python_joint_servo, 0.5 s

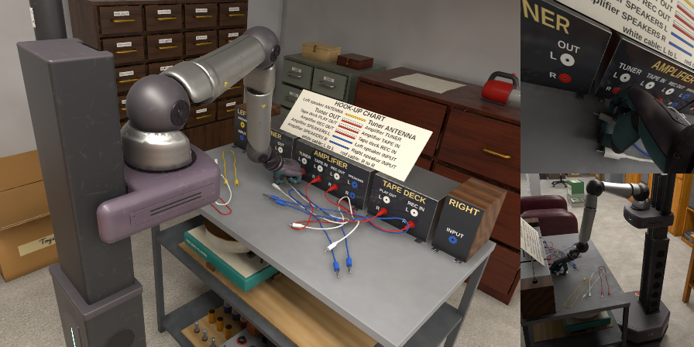R joints -15 80 8 82 36 -37 -4, 656 176 0, 26 18 -95, 92 -34 19, 11, tips 18 29 106, 18 65 108, 6 44 74, -10 40 66, -22 39 60. Torso joints 820. Base. Camera -328 -666 697, 63 63 -46, 73 -68 6
arm.servo_j([-0.253, 1.388, 0.142, 1.423, 0.629, -0.646, -0.064])
arm.gripper.move(0.011)
arm.move_thumb(0.018, 0.029, 0.106)
arm.move_index(0.018, 0.065, 0.108)
arm.move_middle(0.006, 0.044, 0.074)
arm.move_ring(-0.010, 0.040, 0.066)
arm.move_little(-0.022, 0.039, 0.060)
torso.move(0.820)
base.move(0.000, 0.000, 0.000)

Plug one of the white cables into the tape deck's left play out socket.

arm.servo_j([-0.243, 1.393, 0.143, 1.401, 0.643, -0.591, -0.079])
arm.gripper.move(0.003)
arm.move_thumb(0.017, 0.034, 0.107)
arm.move_index(0.018, 0.060, 0.108)
arm.move_little(-0.021, 0.039, 0.059)
